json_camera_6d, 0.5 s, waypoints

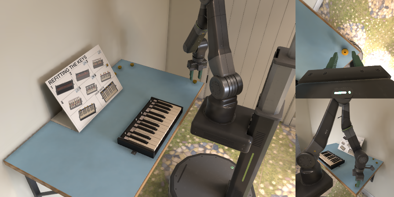R 295 -131 1691, -1 78 63, 95 -19 25, 45. Base. Camera 1004, 1 -78 -63
{"arm": {"position": [0.295, -0.131, 1.691], "rotation": [-0.309, -0.599, 0.739, 0.951, -0.187, 0.247], "gripper": 0.045}, "base": [0.000, 0.000, 0.000]}

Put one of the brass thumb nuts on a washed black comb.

{"arm": {"position": [0.295, -0.111, 1.706], "rotation": [-0.301, -0.599, 0.742, 0.953, -0.182, 0.241], "gripper": 0.045}, "base": [0.000, 0.000, 0.000]}
